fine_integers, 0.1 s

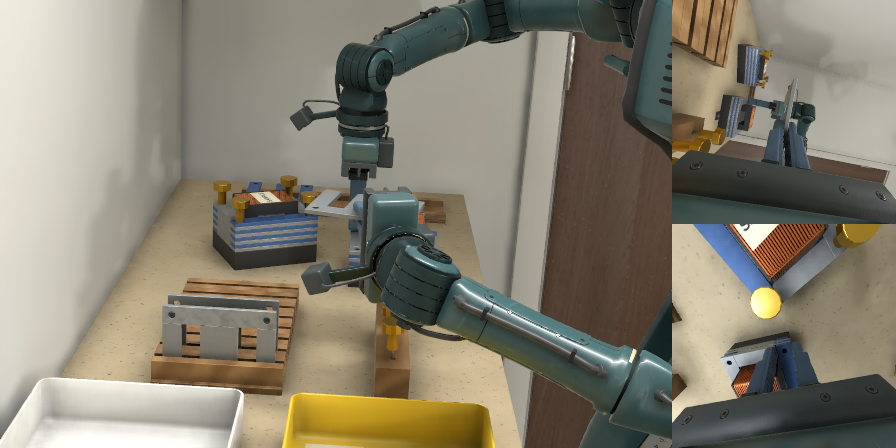R 392 -328 68, 0 0 -100, -18 -98 0, 24. L 434 -40 167, 10 -100 0, 1 0 100, 5. Base. Camera 646 1118 553, -15 -94 -32, -99 14 5
39207,-32819,6785,-31273,2867,29,2437,43436,-3967,16708,15657,822,678,493,0,0,0

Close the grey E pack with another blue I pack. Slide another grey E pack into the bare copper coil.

39557,-32046,8585,-31328,2184,30,2436,43419,-3962,16775,15622,823,677,0,9,0,3
